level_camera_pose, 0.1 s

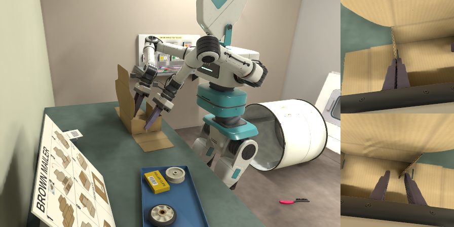R -190 515 1272, -36 90 -25, -42 8 90, 40. L -96 516 1115, -53 81 -24, -41 0 91, 2. Base. Camera 554, 1 37 93, 100 -4 0
R453629568464590475458508590040 L476629529447581476459500591002 B500500500

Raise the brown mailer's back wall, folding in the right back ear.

R450628563472592471457515589040 L476631528448582476459500591000
